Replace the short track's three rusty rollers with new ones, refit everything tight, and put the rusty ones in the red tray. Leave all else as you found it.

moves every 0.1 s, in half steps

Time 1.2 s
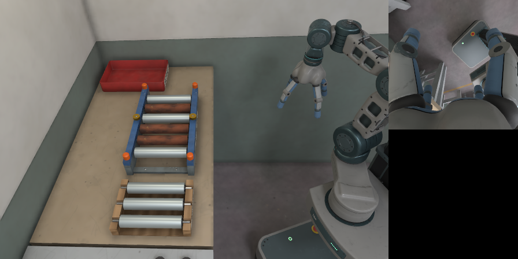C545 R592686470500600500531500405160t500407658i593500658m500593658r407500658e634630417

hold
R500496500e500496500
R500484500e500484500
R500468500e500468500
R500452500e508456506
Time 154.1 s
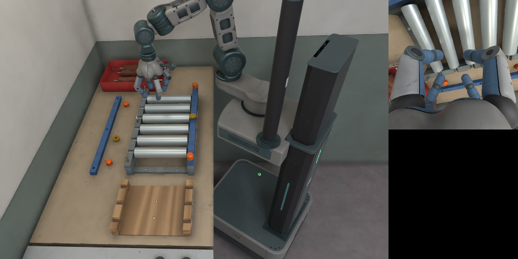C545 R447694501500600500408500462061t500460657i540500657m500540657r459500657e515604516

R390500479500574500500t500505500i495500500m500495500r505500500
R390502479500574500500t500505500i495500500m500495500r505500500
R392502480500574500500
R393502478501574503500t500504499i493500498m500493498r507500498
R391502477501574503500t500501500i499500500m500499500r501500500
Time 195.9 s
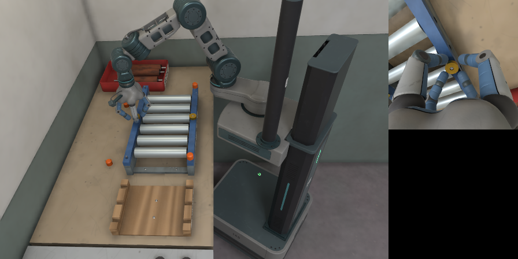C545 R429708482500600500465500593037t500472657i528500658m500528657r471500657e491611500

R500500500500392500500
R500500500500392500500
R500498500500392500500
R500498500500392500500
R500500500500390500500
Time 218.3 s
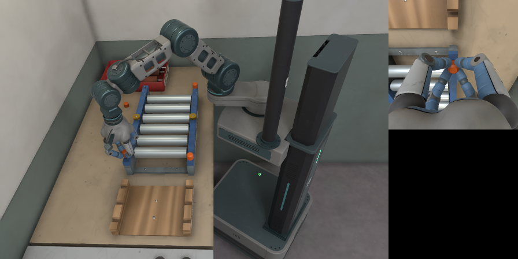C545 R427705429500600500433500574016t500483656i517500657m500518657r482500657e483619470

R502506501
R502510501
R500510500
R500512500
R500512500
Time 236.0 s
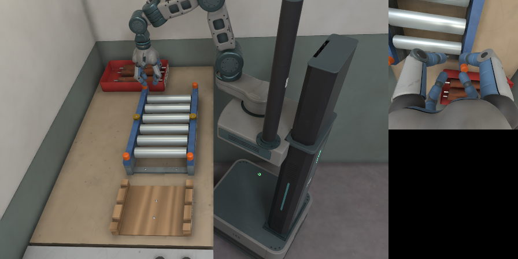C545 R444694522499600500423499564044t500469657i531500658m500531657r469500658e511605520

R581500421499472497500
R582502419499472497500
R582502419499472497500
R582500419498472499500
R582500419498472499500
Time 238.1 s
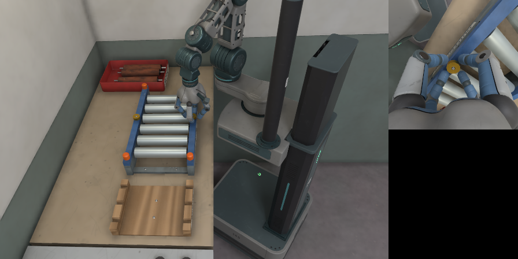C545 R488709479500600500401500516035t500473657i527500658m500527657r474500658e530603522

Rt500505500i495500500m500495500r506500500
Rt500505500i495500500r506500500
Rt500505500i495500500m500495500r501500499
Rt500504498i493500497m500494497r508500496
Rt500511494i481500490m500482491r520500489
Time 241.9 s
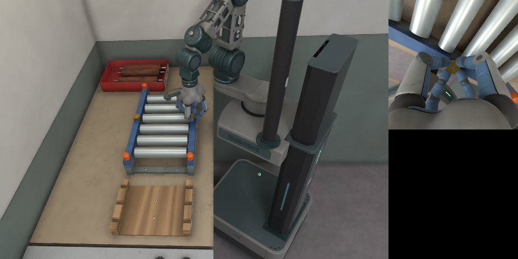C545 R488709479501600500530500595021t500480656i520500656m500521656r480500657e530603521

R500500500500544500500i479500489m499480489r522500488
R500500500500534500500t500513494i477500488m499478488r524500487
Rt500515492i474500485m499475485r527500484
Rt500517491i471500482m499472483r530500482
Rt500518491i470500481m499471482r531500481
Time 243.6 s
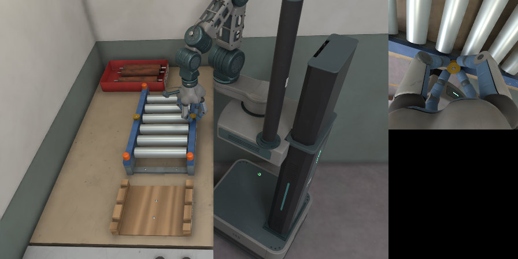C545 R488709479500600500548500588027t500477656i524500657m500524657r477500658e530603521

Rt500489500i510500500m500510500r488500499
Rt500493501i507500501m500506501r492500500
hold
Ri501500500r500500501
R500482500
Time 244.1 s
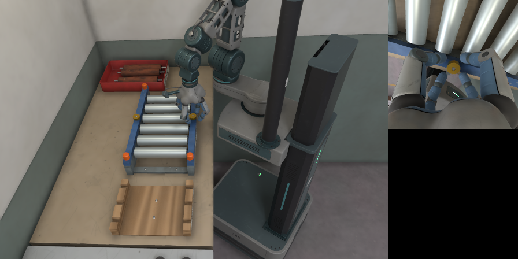C545 R488709479501600500549500587046t500468657i533500658m500532658r467500657e530603521

R497454501r501500500
R493426501e520500527
R484410501
R475404501t500488500i512500500m500512500r488500500
R464404501t500476500i524500500m500524500r476500500
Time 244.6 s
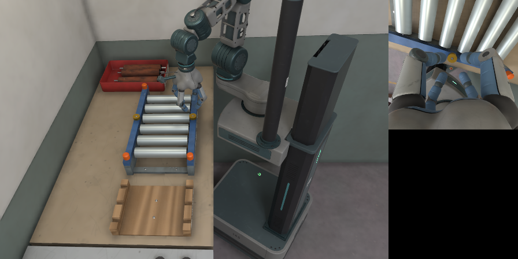C545 R485690479500600499549501587050t500465657i535500657m500534658r466500658e535604526

R458408500t500470500i530500500m500530500r470500500
R456410504
R461422504
R469438501t500497500
R479460501
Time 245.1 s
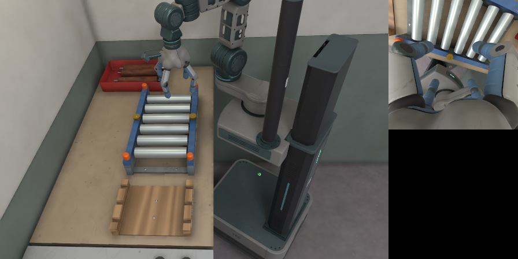C545 R475669480500600499549500587109t500436658i564500657m500563658r436500658e533603523

R489482499
hold
hold
hold
hold
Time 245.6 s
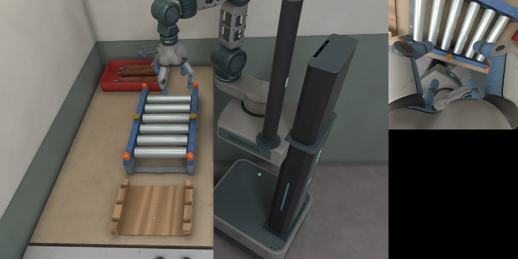C545 R474666479501600500549500587110t500435658i564500657m500564658r436500658e532603522

hold
hold
hold
hold
hold
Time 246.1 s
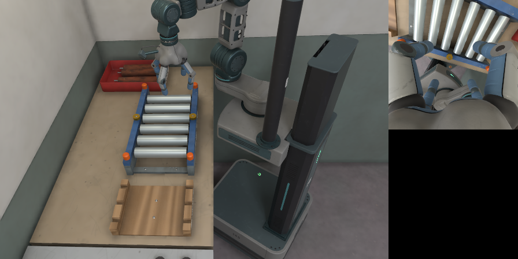C545 R474666479501600500549500587110t500435658i564500657m500564658r436500658e532603522

done
